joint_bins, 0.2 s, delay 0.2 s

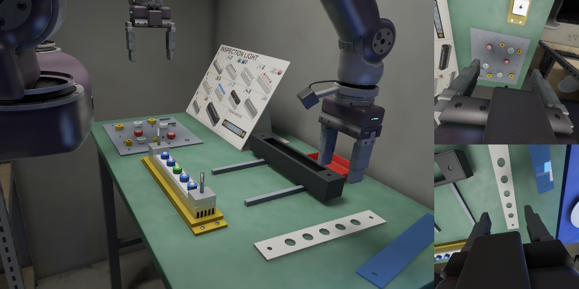R joints 10 47 19 72 0 42 -8, 539 -271 143, 1 0 -100, -3 -100 0, 64. L joints 11 20 -10 137 0 33 -101, 349 244 269, 0 0 -100, -100 -1 0, 94. Torso joints 834. Base. Camera 81 -643 405, 44 81 -39, 89 -46 5

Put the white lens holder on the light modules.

128 138 131 123 128 120 128 174 128 128 128 128 128 128 128 255 128 128 128 128
